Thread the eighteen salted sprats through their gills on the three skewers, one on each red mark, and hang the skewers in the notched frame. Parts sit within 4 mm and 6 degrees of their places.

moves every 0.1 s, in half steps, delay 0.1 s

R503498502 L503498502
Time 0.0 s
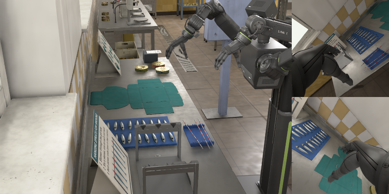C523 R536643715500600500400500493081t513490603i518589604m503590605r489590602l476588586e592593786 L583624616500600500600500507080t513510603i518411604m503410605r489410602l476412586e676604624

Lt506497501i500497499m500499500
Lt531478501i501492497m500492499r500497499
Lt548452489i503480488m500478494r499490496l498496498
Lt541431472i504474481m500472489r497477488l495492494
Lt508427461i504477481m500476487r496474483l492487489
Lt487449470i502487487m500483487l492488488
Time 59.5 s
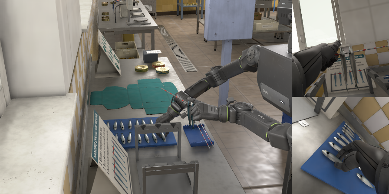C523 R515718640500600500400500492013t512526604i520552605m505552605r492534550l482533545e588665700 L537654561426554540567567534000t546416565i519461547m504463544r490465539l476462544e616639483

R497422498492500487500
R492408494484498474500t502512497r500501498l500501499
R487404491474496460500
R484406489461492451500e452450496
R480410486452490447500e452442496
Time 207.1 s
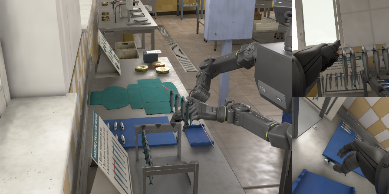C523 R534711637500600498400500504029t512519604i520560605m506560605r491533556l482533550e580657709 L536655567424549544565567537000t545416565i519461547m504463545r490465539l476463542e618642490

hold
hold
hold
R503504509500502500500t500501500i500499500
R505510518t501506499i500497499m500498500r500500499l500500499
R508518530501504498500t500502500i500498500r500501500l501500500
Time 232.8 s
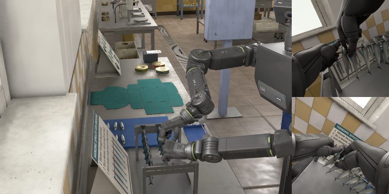C523 R515674539477595478403475493001t513529604i513549605m505536563r492534556l483533550e554622625 L512682532455578544585552495000t545416565i519461547m504463545r490465539l476463542e619637488

Rt500504500i500496500
Rt500504500i500496500
Rt500504500i500496500
Rt500501499i500498499
Rt500505498i501493497m500500498r500500499l500500499
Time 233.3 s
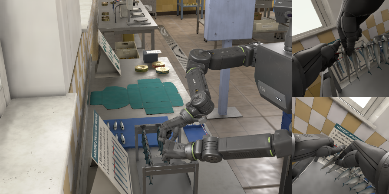C523 R515674539477595478403475493000t513534605i514545606m505536563r492534556l483533550e554622625 L512682532455578544585552495000t545416565i519461547m504463544r490465539l476463542e619637488

Rt501509496i502489495m500500497r500500497l500500498
Rt501512495i502490495
Ri501492496m500500497r500500497l501500498
Ri501493496l501500498
Rt501511496i501493496m500500497r500500498
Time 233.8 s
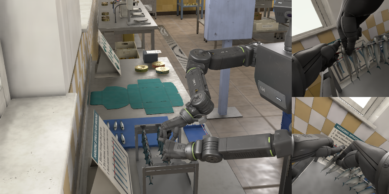C523 R515674539477595478403475493000t513534604i514542605m505537558r492534552l483533547e554622625 L513682532455577544585552495000t545416565i519461547m504463544r490465539l476463542e619637488

Ri501493496r500500498l500500498 Li500499498m500499498r500499499
L503496500t502501500i500501507m500502509r500503509l500502507
Rt502513496i502490496m500500497r500500498l500500498 L505496493t506502501i499494527m500495530r501498529l500495524
Rt501511497i502489496r500500498 L507494476t506502501i500477539m500472546r500479545l498482531
R502498504502500501500r500501498l500501498 L510490461t506502501i498472531m500468536r499470538l498481523e525534496
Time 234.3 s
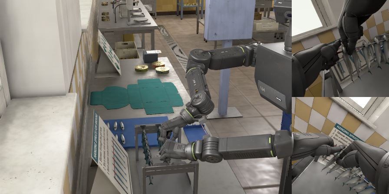C523 R515674539477595478403475493000t513537604i514543605m505537555r492533550l482533545e554622625 L513681531455578544585552495000t549417566i520461565m504464565r491468559l476464559e620638488

R500502503m500501498 L514486441t504502501i500480513e532534493
R502504501503500502500t502512495 L519482431i502489504m500489505l499493504
R503512500506500502500i502488495r499501499l500501499 L529480420i501494501m500493502r500492502l499495502
R503520500510502502500 L537480419i501496501
R502526497515502503500e513536475 L539482427e534512490
